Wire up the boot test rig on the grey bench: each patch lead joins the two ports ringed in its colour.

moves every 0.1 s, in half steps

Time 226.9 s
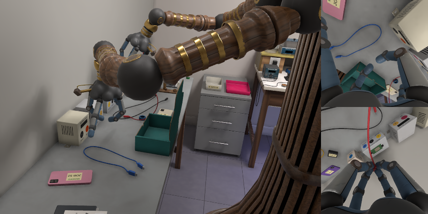C525 R460604608448585503415448498008t500487678i513503678m498515678r486495678e590554653 L450636505500600500402500521017t500518663i646500657m500482663r354500657e489555409

R500480489 L502486490500490500500
R499458477 L504472483500480500500
R498436464e465466504 L506458474502470499500
R497418456e454456504 L508450468502462499500
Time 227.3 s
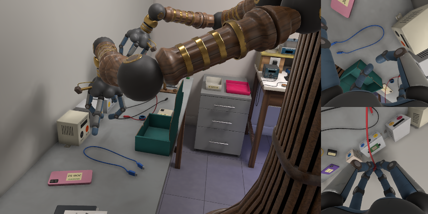C525 R459596604447585503415447498008t500487678i513503678m498515678r486495678e586550654 L450630503500600500400500507017t500518663i646500657m500482663r354500657e490554406

R496410450e449454502 L508452468500458500500
R497412451t500522485i466497475m502467476r533505476e447454498 L509462475500456500500
R496414454t500524483i463497471m502464473r537505472e446454494 L511474480499452498500
R495414452t500527480i459497467m502460468r540505468e445450493 L515486483499450498500
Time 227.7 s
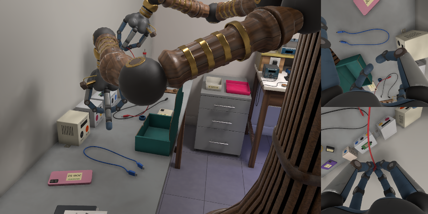C525 R458577593447585503415447498008t500488678i513503678m498515678r486495678e576540654 L452622497500600500404500472017t500518663i646500657m500482663r354500657e492554400

R496416448500494500500t500528479i458497465m502459466r542505466e447448492 L514490486499450498500
R497422445503488501500e453452491 L514492486500450500500
R499432444505478502500t500525482i461497469m502462471r538505470e459456489 L516496487500448500500
R499442440510468502500t500525483i462496471m502463472r538505471e466462492 L516496487500448500500
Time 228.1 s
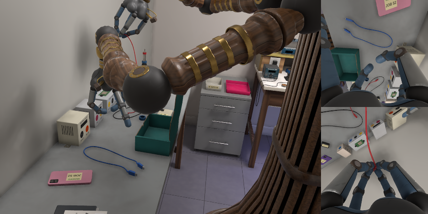C525 R457560582447585500416447489007t500488677i513504678m498515678r487495678e566528652 L455621494500600501422500437017t500518663i646500657m500482663r354500657e494558397

R499454435513456505500t500525482i461496470m502462471r539505470e470466491 L514496488499448498500
R500462433513446505500t500523485i465496474m502466475r535505475 L514496488499448498500
R499468431515440505500t500521486i467496476m502468477r533505476 L514494488500450500500
R499470431516438506500t500524483i463496472m502464473r537505472 L514494488500450500500e509512496
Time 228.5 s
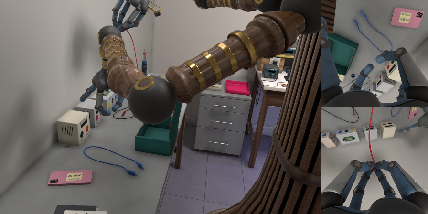C525 R457552567446584488429448452008t500488678i513504678m498515678r486495678e560522650 L458620492500600501453500412017t500518663i646500657m500482663r354500657e498564396

R501470428516438508500t500527480i460496467m502461468r540505467 L515496485499448498500e500488489
R501470428518436506500t500528479i458496465m502459466r542505465 L516496487500448500500e497486488
R499470429518436506500 L514494486500448500500e500494489
R499470429516436506500r542505466 L514494488499448498500e497486488
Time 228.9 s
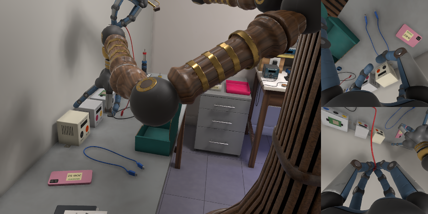C525 R456545551452584475464454419007t500488677i512504678m497514678r487494678e553516647 L461619489500600500492500400017t500518663i646500657m500482663r354500657e498563393

R498470427516436506500 L514494488499448498500e500490489
R499470429518438506500 L514496488500452500500e508506492
R501470428518438506500 L512496488500462500500e503498492
R500470426516436506500 L510496492500474500500e492478490
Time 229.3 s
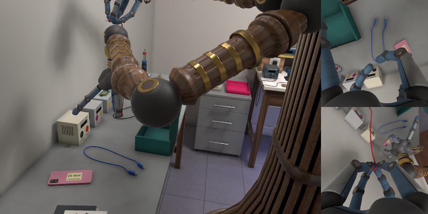C525 R456539535463586465509466406007t500488677i512505678m497514678r486494678e542510639 L463618487500600500528500404017t500518663i646500657m500482663r354500657e499561390

R498470427516436506500 L505498496500486500500e491480495
R499472431516440506500 L504498498502494499500
R501476445513454505500
R502484462509468505500
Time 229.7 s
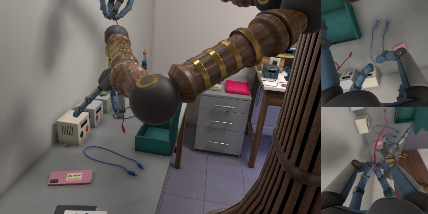C525 R455534521476589462549477416007t500488677i512505678m496514678r486494678e530505627 L464618486500600500535500406017t500518663i646500657m500482663r354500657e499559388

R503490481503482503500
R504496494501494502500
Rt500526482i461495469m504462470r539506469
R503498501500500500500t500520487i468495477m504469478r533506477
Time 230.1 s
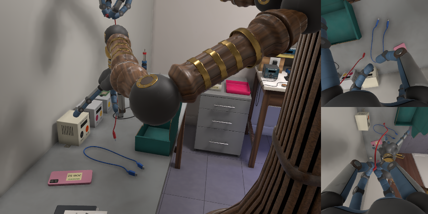C525 R455533518478590462557480420007t500488677i512505678m496514678r486494678e527505625 L464618486500600501535501406017t500518663i646500657m500482663r354500657e499559388

Rt500519487i469495478m504470479r531506478
hold
Rt500520487
hold
